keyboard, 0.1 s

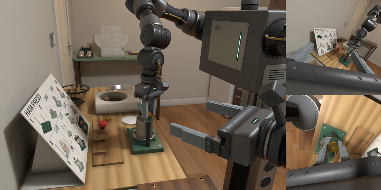R 29 361 793, 0 100 0, -70 0 -72, 29. L 104 186 394, -70 7 71, 71 -9 70, 110. Camera 1364, 1 34 94, 100 -2 0

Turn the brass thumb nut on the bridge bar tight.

R> e12 x8
